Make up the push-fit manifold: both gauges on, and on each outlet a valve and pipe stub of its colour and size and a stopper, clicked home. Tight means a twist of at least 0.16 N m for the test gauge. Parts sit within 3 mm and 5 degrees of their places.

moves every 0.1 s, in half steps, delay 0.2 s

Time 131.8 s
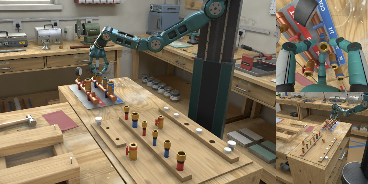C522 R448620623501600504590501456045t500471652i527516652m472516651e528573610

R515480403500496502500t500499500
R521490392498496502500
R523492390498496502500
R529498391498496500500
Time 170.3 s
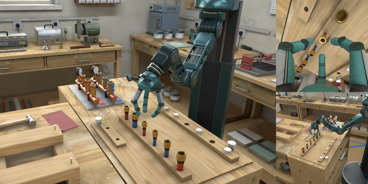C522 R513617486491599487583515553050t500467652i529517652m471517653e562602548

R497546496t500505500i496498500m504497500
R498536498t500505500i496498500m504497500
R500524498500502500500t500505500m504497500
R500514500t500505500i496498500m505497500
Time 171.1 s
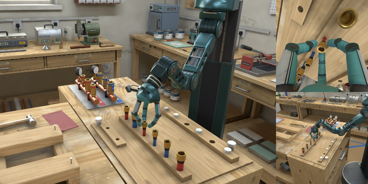C522 R513629485491599487584515552028t500479652i520512652m481511653e564606551

Rt500505500i496498500m505497500
Rt500499500i496498500m501500499
Rt500501499i499500500m502499499
Rt500515493i484491491m519489489
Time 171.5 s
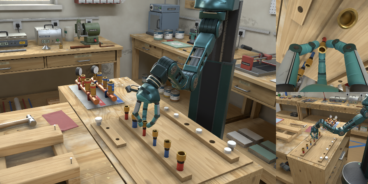C522 R513629485491599487584515552018t500484653i516509653m485509654e564606551

Rt500527484i471483478m533481476
Rt500526484i470483477m532481475
Rt500524485
R500496500i470482477m530483477
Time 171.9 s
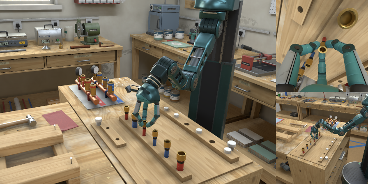C522 R513629485491599487584515552014t500487652i515509652m487507652e564606551

R500484498
R496468501
R481456507500502500500
R460454518500506500500
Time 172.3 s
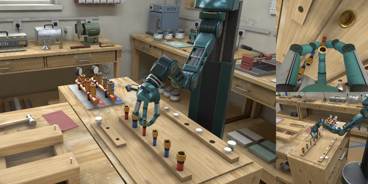C522 R513627485491599487584515552014t500487651i515509652m487507652e564606551

R434460532500512500500t500525485i468481475m532482475
R415470544500516500500t500528482i465479470m535480470
R405476554500516500500t500523486i469482477m530483477
R405478558500516500500
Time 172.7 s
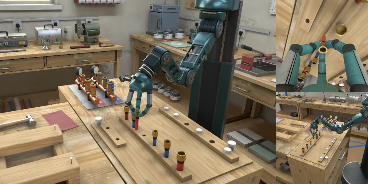C522 R503619490490599488587515547013t500487651i515509652m487507652e558601550

R410478563500518500500
R415478567500518502500m530483477
R415478571500516502500
R417480572502516500500
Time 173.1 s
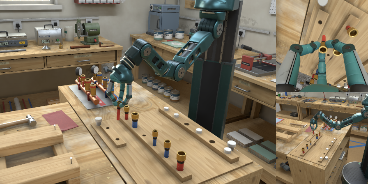C522 R484614502489599489592514536013t500487651i515509652m487507652e548595554

R420480576500518500500
R424480579500518500500
R429480583500516502500
R431478584500516502500
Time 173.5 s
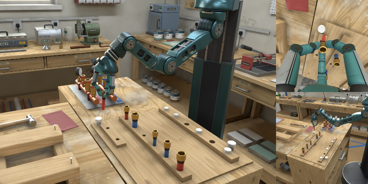C522 R466610517488599491596514525013t500487651i515509652m487507652e538589560

R436482588500516500500
R438480592500516500500i469482476m530484477
R441482595500516500500m530484477
R445480597500518502500m531484477
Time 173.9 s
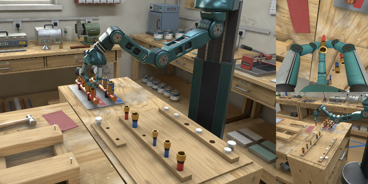C522 R452606534487599492598514514013t500487651i515509652m487507652e530583568

R451482596500518502500m531484477
R453482598500516502500m531484477
R458482601500516500500m531484477
R460482605500516500500m531484477
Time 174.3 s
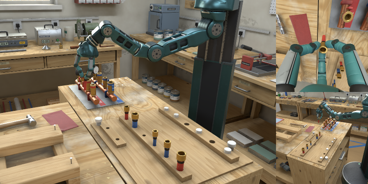C522 R441602554486599494599515502013t500487651i515509652m487507652e523578577

R465482606500516500500m531484477
R470482605502516500500m531485477
R475482607502516502500m531485477
R477484606500516502500t501522487m531485477
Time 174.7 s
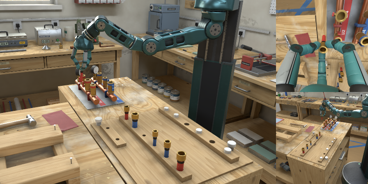C522 R433599576485599495599514491013t500487651i515509652m487507652e518572588

R481486606500516500500i469482475m531485477
R486488601500516500500m531485477
R492490586500514500500m531485477
R495494567500510500500m531485477
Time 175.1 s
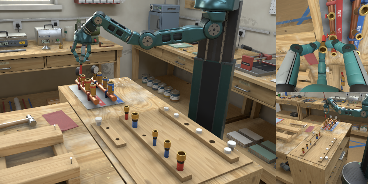C522 R428596598485599497597514480013t500487651i515509652m487507652e515567599

R498498545500506502500m531485477
R500502528500504502500m531485477
R500502512500502500500m531485477
Rt501522487m531485477
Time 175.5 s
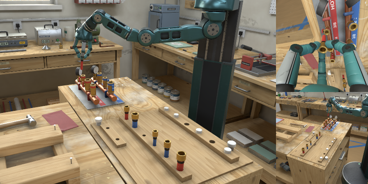C522 R427595610484599498595515473013t500487651i515509652m487507652e514565606

Rt501522487m531485477
Rt501522487m531485477
R501500496t501522487m531485477
R501500482500498500500t501522487m531485477
R501498464500494498500t501522487m531486477
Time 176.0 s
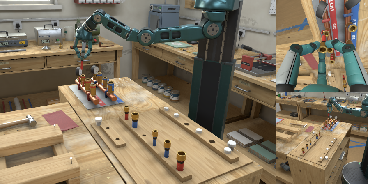C522 R427595611484599498595515473013t500487651i515509652m487507652e514564607

R501498439502490498500t501522487m531486477
R505496421502486498500t501522487m531486477
R510498402502484498500t501522487m531486477
R513498389500482498500t501522487i468482475m531486477
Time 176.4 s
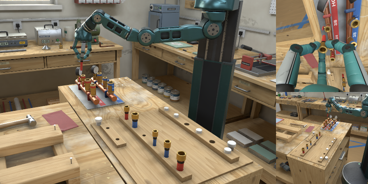C522 R427595605485599498596514476013t500487651i515509652m487507652e514564604

R518498382500480498500t501522487m531486477
R522498382500480498500t501522487m531486477
R526496383502480498500t501522487m531486477
R530498385502480498500t501522487m531486477
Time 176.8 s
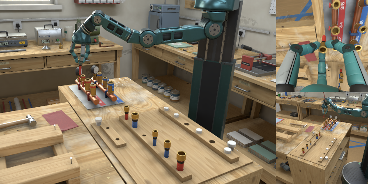C522 R430595583487599497599513489013t500487651i515509652m487507652e515564593

R534496386502480498500t501522487m531486477
R539498389499480496500t501522487m531486477
R543498389499480496500t501522487m531486477
R547498392502480498500t501522487m531486477
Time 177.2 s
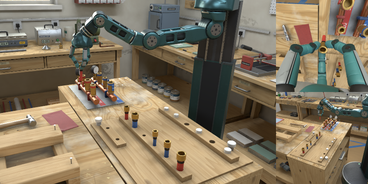C522 R436594559489599496599511503013t500487651i515509652m487507652e518564581

R551498392502480498500t501522487m531486477
R554498395502480498500t501522487i468482474m531486477
R558500397500478498500t501522487m531486477
R560498399500478498500t501522487m531486477
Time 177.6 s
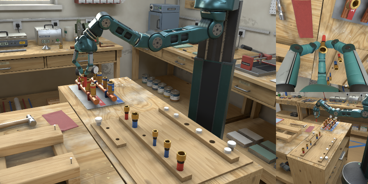C522 R446594537492600496598509517013t500487651i515509652m487507652e523563569

R565500402502480498500t501522487m531486477
R567500404502480498500t501522487m531487477
R570502409502480498500t501522487m531487477
R569502416502482498500t501522488m531487478
